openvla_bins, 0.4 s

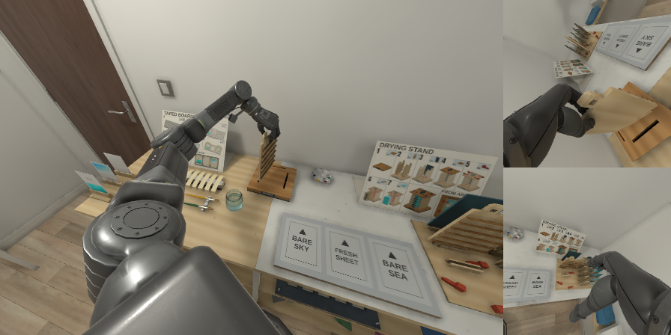R 494 -24 88, 0 75 67, 71 -47 52, 96, tips 15 -12 123, 21 106 124, 4 106 125, -13 107 122, -28 104 102. L 79 -128 729, 19 52 83, -88 -28 38, 4, tips 15 -35 124, 24 -54 125, 6 -55 125, -10 -43 56, -22 -42 51. Base. Head 46 42. Camera 670, 0 -74 -67

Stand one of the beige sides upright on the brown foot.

128 128 128 128 128 128 255 128 128 128 128 128 128 128 128 128 128 128 128 128 128 128 114 123 157 124 111 112 0 128 128 128 128 128 128 128 128 128 128 128 128 128 128 128 128 128 128 128 128
